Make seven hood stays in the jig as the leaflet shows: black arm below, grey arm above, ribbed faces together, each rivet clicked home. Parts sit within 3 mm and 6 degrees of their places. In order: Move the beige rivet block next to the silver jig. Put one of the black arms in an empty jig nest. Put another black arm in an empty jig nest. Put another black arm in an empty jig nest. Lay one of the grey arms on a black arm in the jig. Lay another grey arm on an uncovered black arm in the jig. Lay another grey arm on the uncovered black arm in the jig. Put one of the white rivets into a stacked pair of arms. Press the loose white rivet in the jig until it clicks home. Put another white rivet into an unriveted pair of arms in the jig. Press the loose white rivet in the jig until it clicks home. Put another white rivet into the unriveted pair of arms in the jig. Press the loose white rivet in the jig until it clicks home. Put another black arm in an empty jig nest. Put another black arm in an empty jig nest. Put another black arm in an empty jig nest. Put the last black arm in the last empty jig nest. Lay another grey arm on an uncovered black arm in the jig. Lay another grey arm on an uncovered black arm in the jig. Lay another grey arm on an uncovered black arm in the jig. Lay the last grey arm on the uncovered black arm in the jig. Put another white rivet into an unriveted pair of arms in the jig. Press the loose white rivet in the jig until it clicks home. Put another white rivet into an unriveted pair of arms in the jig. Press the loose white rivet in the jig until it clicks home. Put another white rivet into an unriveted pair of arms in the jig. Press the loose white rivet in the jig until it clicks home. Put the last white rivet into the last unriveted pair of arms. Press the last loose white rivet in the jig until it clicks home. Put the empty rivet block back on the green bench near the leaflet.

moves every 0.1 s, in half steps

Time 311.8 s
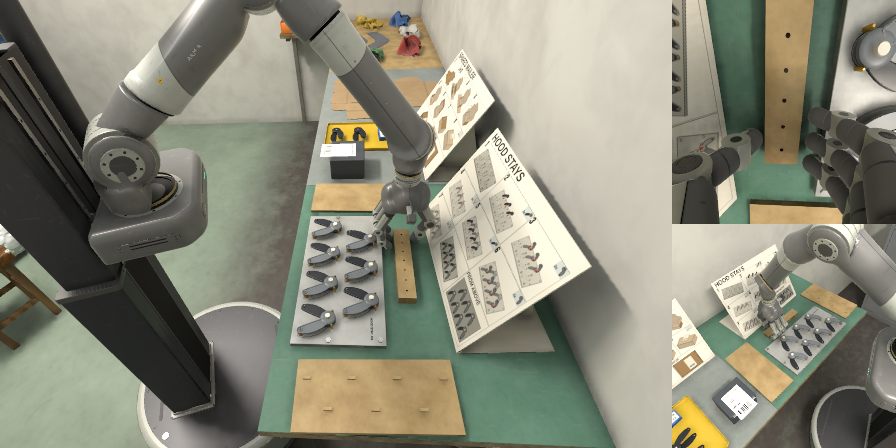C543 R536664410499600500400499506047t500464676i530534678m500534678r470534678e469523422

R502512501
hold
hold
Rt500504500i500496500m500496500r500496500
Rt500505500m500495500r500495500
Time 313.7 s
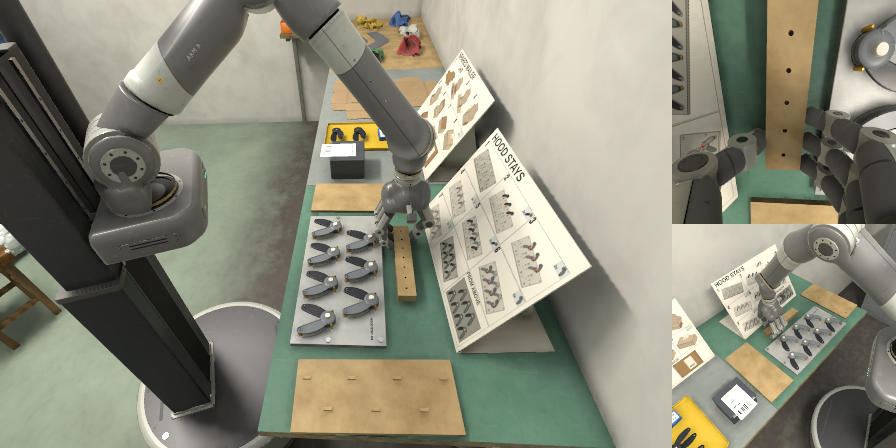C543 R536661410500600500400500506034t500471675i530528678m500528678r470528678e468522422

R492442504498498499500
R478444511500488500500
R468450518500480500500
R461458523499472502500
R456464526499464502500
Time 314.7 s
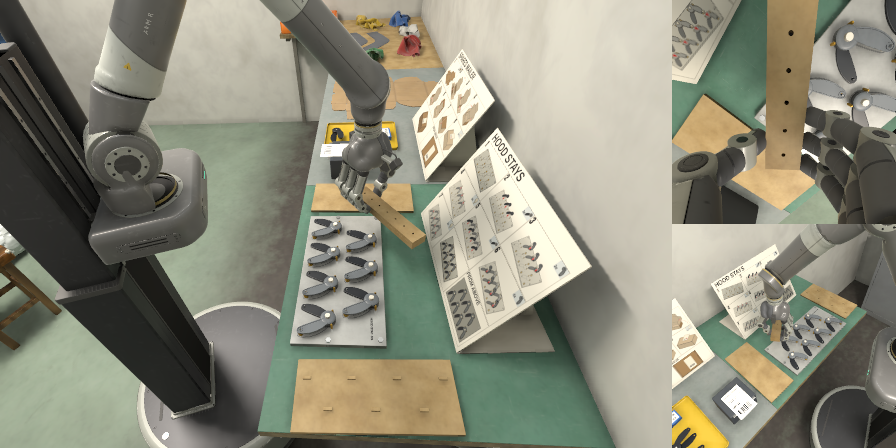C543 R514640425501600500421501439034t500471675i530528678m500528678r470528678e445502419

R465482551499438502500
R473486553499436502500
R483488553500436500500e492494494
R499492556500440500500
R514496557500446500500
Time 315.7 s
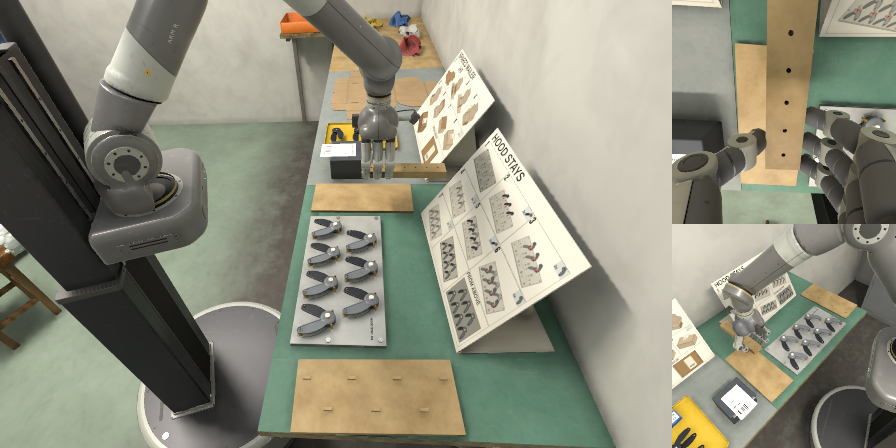C543 R526639454500600500495499400034t500471675i530528678m500528678r470528678e451508425

R589520527501502498500
R591522521501504498500
R592526516501504498500
R590530512501504498500
R587534510501504498500
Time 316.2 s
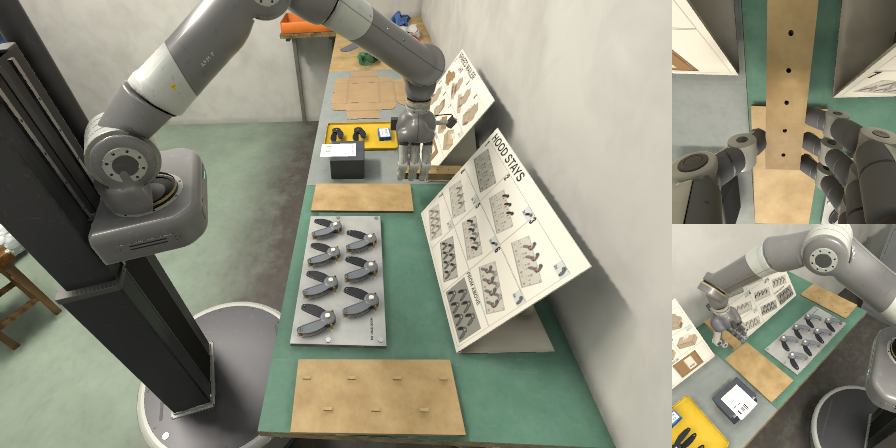C543 R548645459499600500492499400034t500471675i530528678m500528678r470528678e468527430

R575536508502504497500
R559536506501504496500
R542534502
R527532501
R516526500
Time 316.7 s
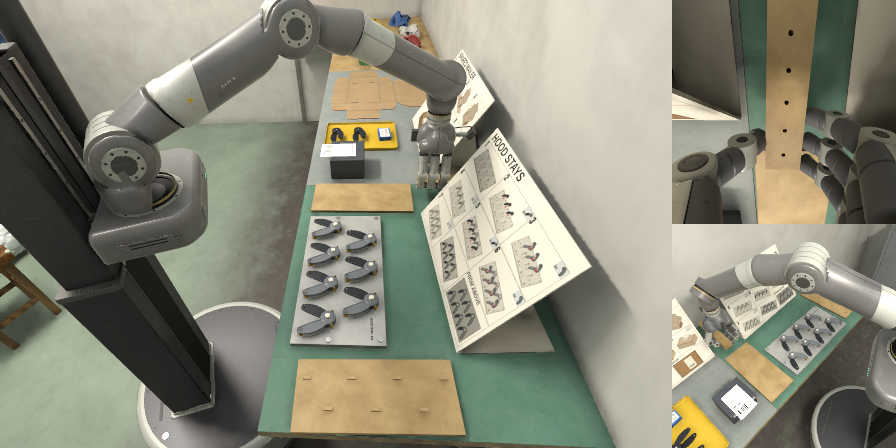C543 R563656461500600500490500400034t500471675i530528678m500528678r470528678e478544432

R507520501
R503510500
R500504500
hold
hold
R500512500
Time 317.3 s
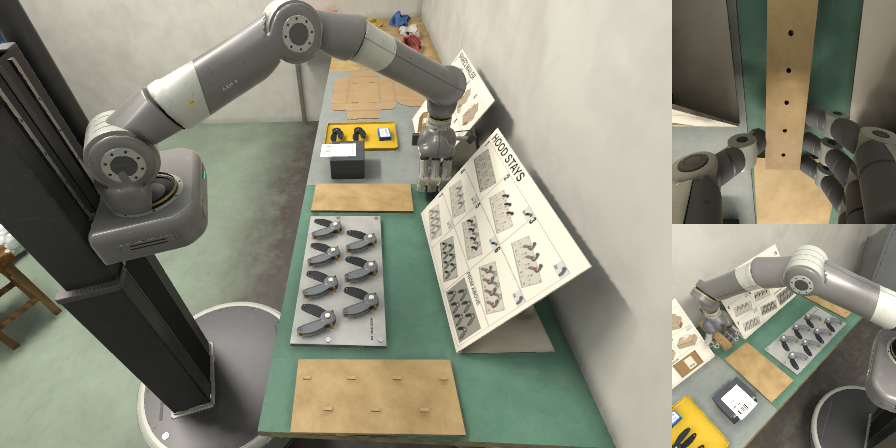C543 R564658461500600500490500401034t500471675i530528678m500528678r470528678e479546432

R500524500e510514497
R500526500e509514495
R501520498
R500516500
R499512502t500515495i500491497m500491497r500492498
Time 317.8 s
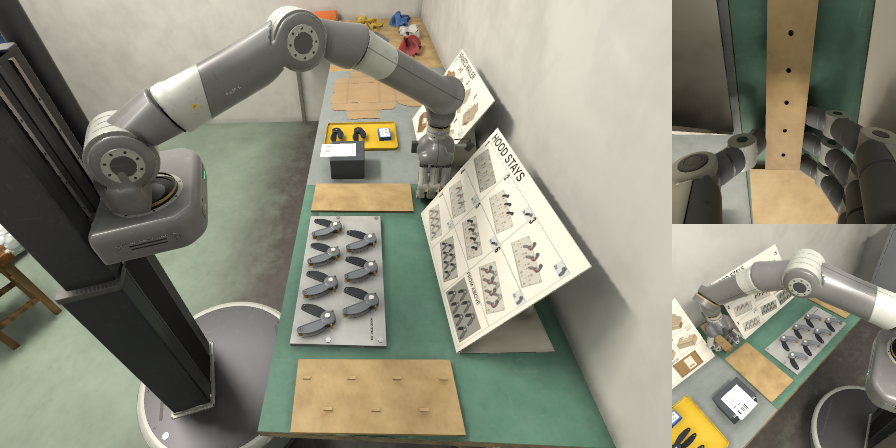C543 R564664461500600500490500401034t500471675i530528678m500528678r470528678e481550432

Rt500505498i500497499m500497499r500497499
R500500500t500499500i500501500m500501500r500501500
Rt500498500i500502500m500502500r500502500
Rt500497500i500503500m500503500r500503500
Rt500497500i500504500m500504500r500504500
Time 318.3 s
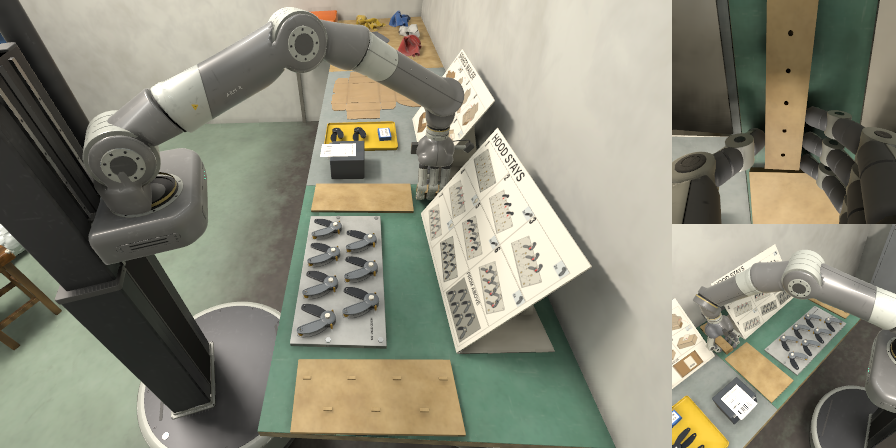C543 R564665461500600500490500401040t500467676i530530678m500530678r470530678e481550432

Rt500497500
Rm500503500
Rr500501500
Rt500499500r500501500
Rt500499500
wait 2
R500478500
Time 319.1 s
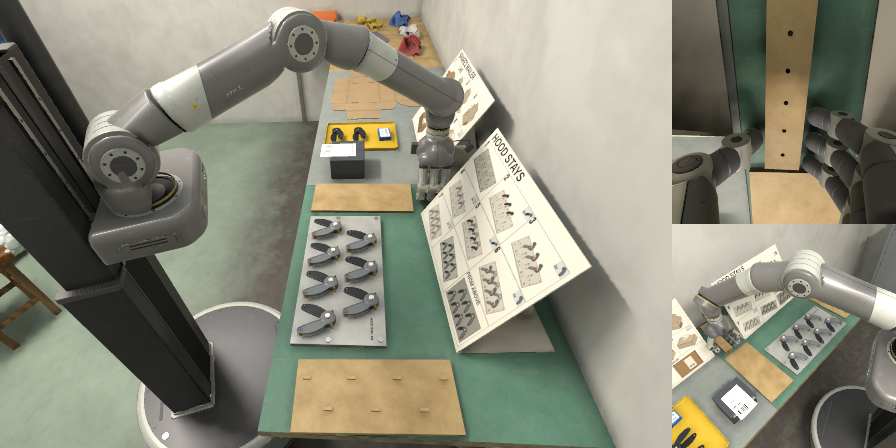C543 R564665461501600500490500401047t500464676i530534678m500534678r470534678e481550432

R497452498
R484428495500498500500
R467416490500494500500t500495500i500505500m500504500r500504500
R441418478499486502500t500487500i500513500m500512500r500513500
R415430466499478502500t500479500i500520500m500520500r500520500
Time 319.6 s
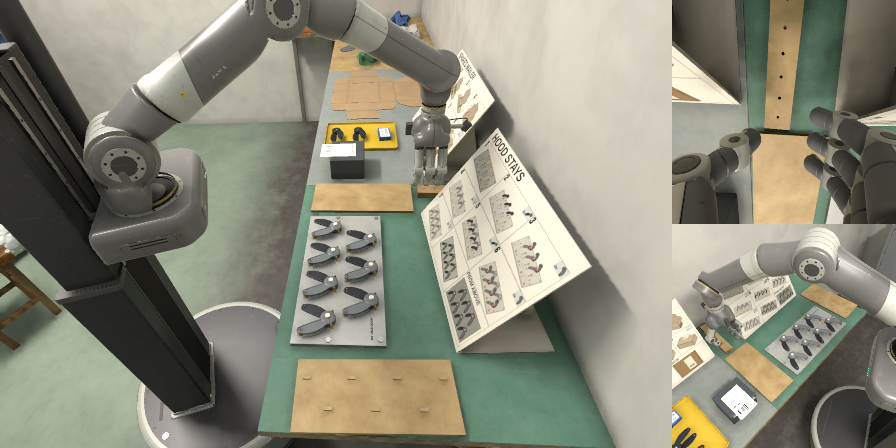C543 R557647458501600500495500400055t500460676i530538678m500538678r470538678e473532429

R401442457500470503500t500474500i500525500m500525500r500525500
R396448454500466503500t500472500i500526500m500526500r500526500
R396456448499462502500t500472500i500522500m500527500r500522500
R397460444499456502500t500471499i500525500m500522500r500525500
R401462434498452503500t500481501i500521500m500519500r500521500
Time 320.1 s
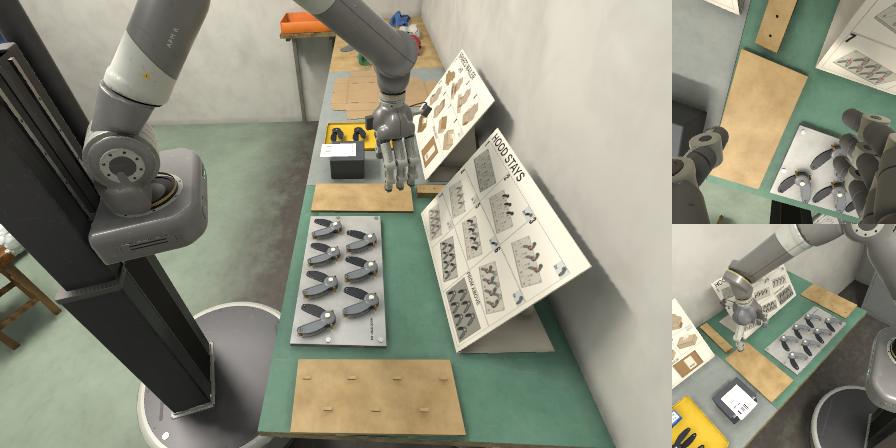C543 R529633445502600501529500404134t500420677i530576679m500578679r470576679e452506417

R408464427498448503500
R424468422498444503500i500505499m500506499r500505499
R440474422500444503500t500496499
R462484429500452503500r500501500
R480490441498462503500i500501500m500501500
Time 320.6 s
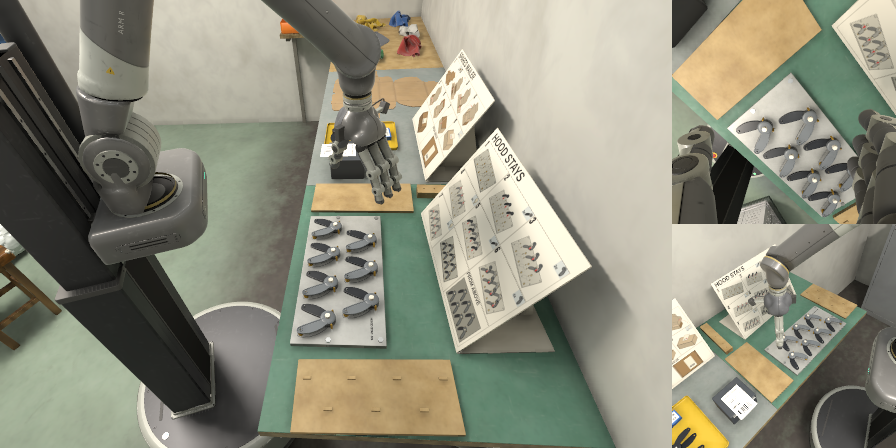C543 R511625426502600501569500428152t500409677i530590678m500590678r470590678e435494403

R494498457498474503500t500499499
R499504469499484502500
R501504483
hold
R500500500
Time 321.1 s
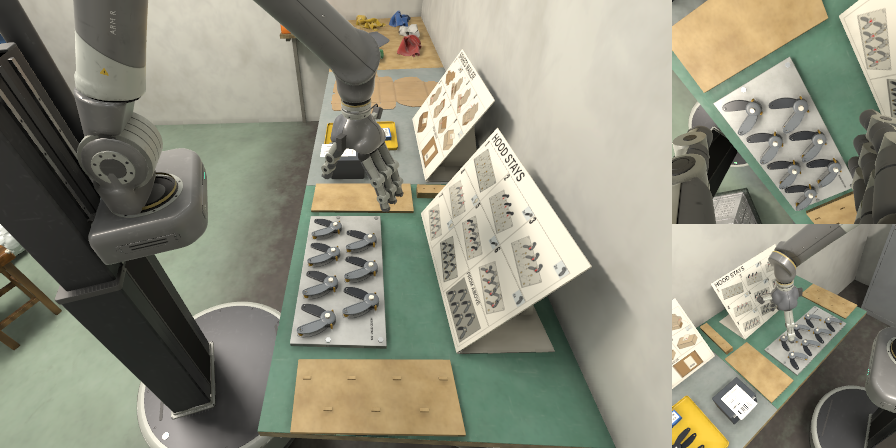C543 R509625417501600500581500441152t500407676i530591678m500591678r470591678e434493401

hold
hold
hold
hold
hold
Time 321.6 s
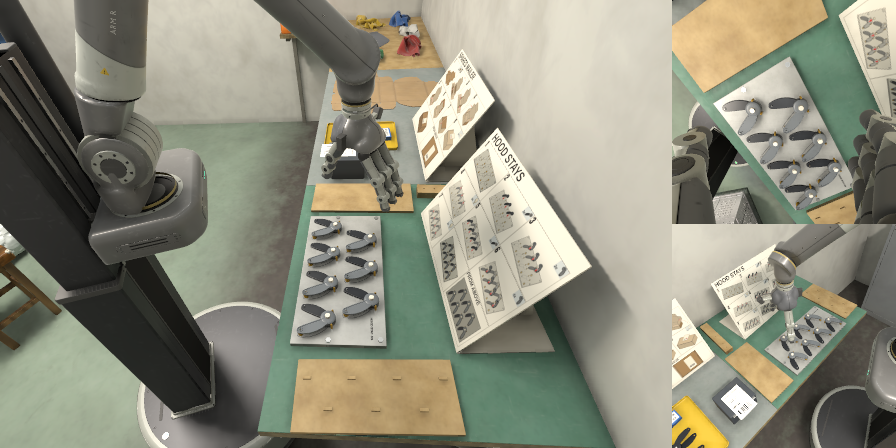C543 R509625417501600500581500441152t500407676i530591678m500591678r470591678e434493401

hold
hold
hold
hold
hold
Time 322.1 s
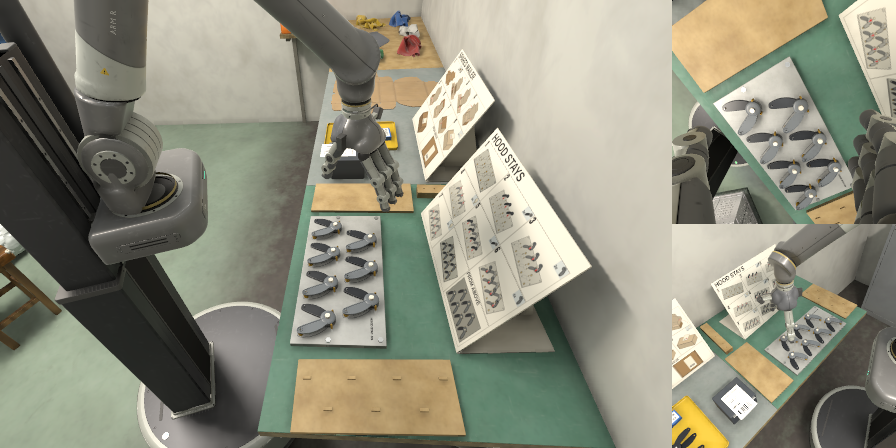C543 R509625417501600500581500441152t500407676i530591678m500591678r470591678e434493401

done
